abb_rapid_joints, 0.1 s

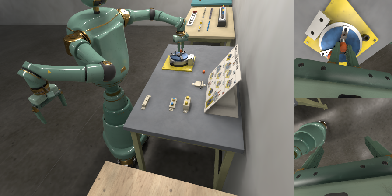R joints 83 17 77 118 38 139 -7, 162 -579 274, 0 0 -100, 0 -100 0, 110. L joints 59 74 -64 98 112 -97 -1, 424 446 143, 3 -5 -100, -79 -62 0, 18. Torso joints 418. Base. Camera 855 -909 805, -40 67 -63, 89 44 -10
T_ROB_R: MoveAbsJ [83.1,17.2,77.5,117.8,38.5,139.3,-7.0], vmax, fine, tool0;
T_ROB_R: g_MoveTo 110.0;
T_ROB_L: MoveAbsJ [58.9,74.3,-63.6,97.6,111.6,-97.1,-0.9], vmax, fine, tool0;
T_ROB_L: g_MoveTo 17.7;
Set_torso [418.4];
Set_base [0.0,0.0,0.0];

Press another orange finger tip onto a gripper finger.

T_ROB_L: MoveAbsJ [58.5,74.5,-63.5,97.6,111.3,-96.2,-1.5], vmax, fine, tool0;
T_ROB_L: g_MoveTo 0.0;
Set_base [0.0,0.1,0.0];
